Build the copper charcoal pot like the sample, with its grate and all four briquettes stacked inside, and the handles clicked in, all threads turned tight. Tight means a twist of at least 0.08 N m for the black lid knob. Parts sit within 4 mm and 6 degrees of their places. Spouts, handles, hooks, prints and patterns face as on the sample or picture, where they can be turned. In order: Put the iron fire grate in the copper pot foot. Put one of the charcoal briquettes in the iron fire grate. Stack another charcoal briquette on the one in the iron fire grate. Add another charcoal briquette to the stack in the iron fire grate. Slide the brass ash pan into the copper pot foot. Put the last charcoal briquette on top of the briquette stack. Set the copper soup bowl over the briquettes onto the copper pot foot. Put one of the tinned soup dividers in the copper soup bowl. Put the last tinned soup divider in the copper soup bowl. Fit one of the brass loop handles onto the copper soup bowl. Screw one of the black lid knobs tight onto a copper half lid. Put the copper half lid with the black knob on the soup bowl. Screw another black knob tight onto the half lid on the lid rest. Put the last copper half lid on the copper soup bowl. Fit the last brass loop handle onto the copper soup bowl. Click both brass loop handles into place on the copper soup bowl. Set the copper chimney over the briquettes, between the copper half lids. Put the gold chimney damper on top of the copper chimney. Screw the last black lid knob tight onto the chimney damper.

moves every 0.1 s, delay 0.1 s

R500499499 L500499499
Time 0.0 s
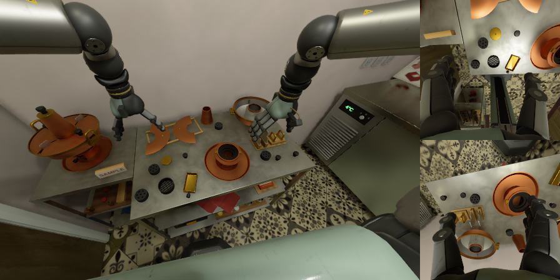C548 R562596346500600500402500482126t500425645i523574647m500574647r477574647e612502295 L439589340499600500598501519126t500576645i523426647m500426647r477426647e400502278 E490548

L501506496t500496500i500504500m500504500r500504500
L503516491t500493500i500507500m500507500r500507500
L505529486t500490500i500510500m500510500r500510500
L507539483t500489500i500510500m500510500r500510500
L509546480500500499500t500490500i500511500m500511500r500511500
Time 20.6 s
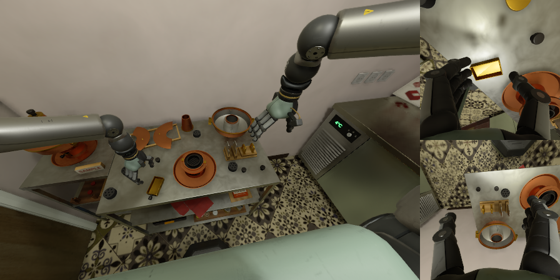C548 R562596346500600499402500482126t500425645i523574647m500574647r477574647e612502295 L419654332501600500548499588070t500545645i523458646m500458647r477458646e381543281 E490548

L449506480500498501500e475511467
L450506481500498501500
L450506482500498501500e482509470
L450505482500497501500e484512470
L454505482e488509474
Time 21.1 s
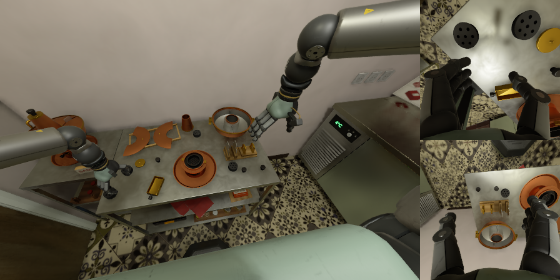C548 R562596346500600499402500482126t500425645i523574647m500574647r477574647e613502295 L389659321500600500545500589070t500545645i523458646m500457647r477457646e366550258 E490548

L462505485500498500500e491502481
L475507490e496502491
L488511495
L496511498
hold
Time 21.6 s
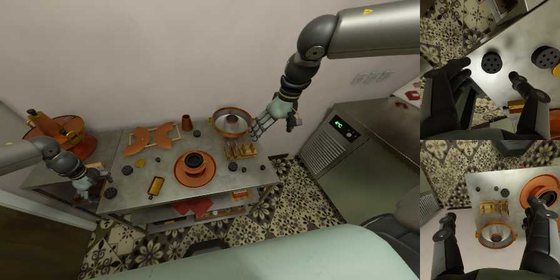C548 R562595346500600499402500482126t500425645i523574647m500574647r477574647e613502296 L375663315501600500542500591070t500545645i523458646m500457647r477457646e364552253 E490548

L501500499
hold
hold
hold
hold
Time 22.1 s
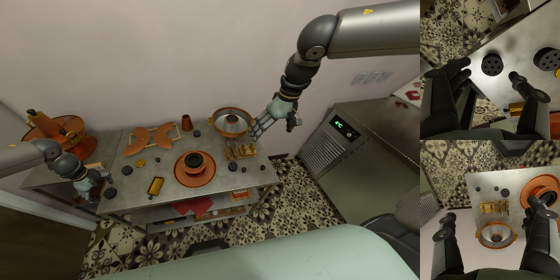C548 R562595346500600499402500482126t500425645i523574647m500574647r477574647e613502296 L375664315500600500543500591070t500545645i523458646m500457647r477457646e364552253 E490548

hold
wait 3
L503504501
L505510503500500501500
L505516503
L503517502
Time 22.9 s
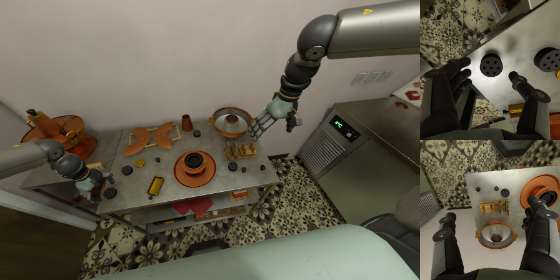C548 R562595346500600499402500482126t500425645i523574647m500574647r477574647e613502296 L375666316500600500542500591070t500545645i523458646m500457647r477457646e364553255 E490548

L501515499
L500511499
L500506498
hold
hold
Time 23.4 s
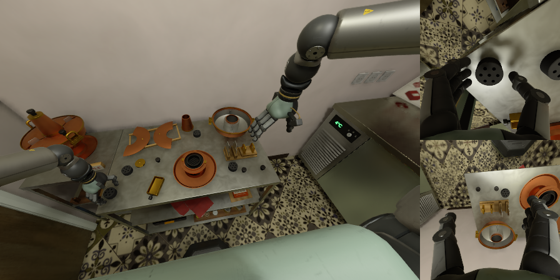C548 R562595346500600499402500482126t500425645i523574647m500574647r477574647e613502295 L376674317500600500543500591070t500545645i523458646m500457647r477457646e366557258 E490548

hold
Lt500497500i500504500m500504500r500504500
Lt500493500i500507500m500507500r500507500
Lt500490500i500510500m500510500r500510500
Lt500488500i500511500m500511500r500512500
Lt500488500i500512500m500512500r500512500
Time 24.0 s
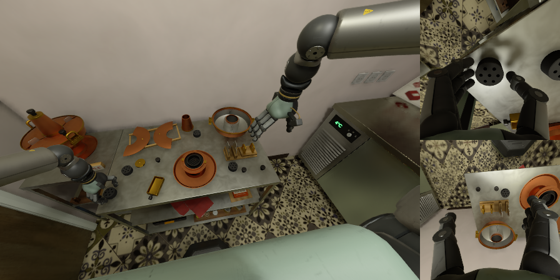C548 R562595346500600499402500482126t500425645i523574647m500574647r477574647e613502295 L376674316500600500543500591056t500538645i523465647m500464647r477464646e366557258 E490548

Lt500488500i500511500m500511500r500511500
Lt500498500i500499500m500501500r500499500
Lt500494498i500498499m500504498r500498499
Lt500489497i500500499m500507498r500500499
Lt500489497m500508498
